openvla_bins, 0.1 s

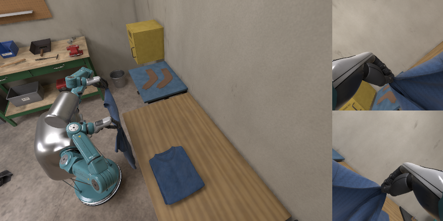R -281 94 903, 54 36 76, 73 -65 -22, 0, tips 15 40 125, 22 48 125, 5 46 124. L -445 -177 1149, 54 36 76, -73 64 21, 0, tips 12 -39 125, 21 -45 124, 5 -49 126. Base. Camera 1924, -2 -67 -75

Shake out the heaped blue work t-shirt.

128 128 128 128 128 128 0 128 128 128 128 128 128 128 128 128 128 128 128 128 128 128 0 128 128 128 128 128 128 128 128 128 147 128 128
